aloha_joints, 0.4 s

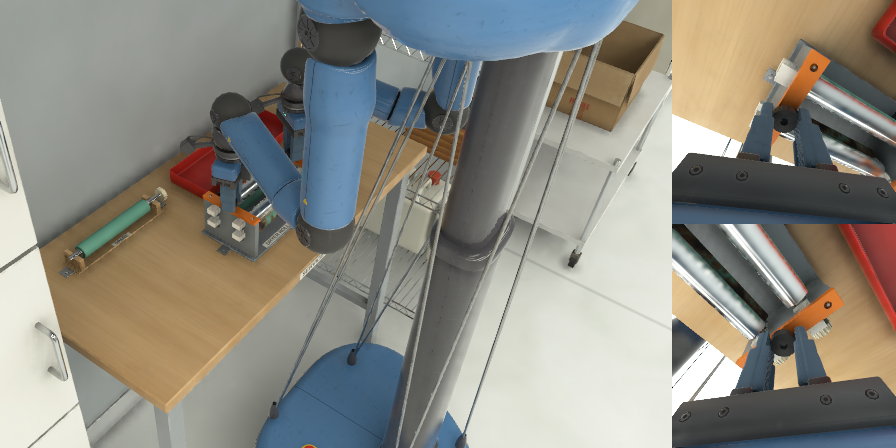R joints -20 -8 111 0 -103 139, 363 -112 949, 0 0 -100, 87 -49 -1, 25. L joints -21 -8 111 0 -103 -140, 363 109 949, 0 0 -100, 33 -95 0, 26. Torso joints 838. Base. Camera -388 1014 1992, 35 -64 -68, -83 -55 9
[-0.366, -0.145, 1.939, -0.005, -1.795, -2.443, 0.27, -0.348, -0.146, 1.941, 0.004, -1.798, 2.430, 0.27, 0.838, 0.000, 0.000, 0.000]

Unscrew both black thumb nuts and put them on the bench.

[-0.367, -0.146, 1.943, -0.003, -1.800, -1.472, 0.17, -0.352, -0.149, 1.947, 0.003, -1.800, 1.475, 0.17, 0.838, 0.000, 0.000, 0.000]
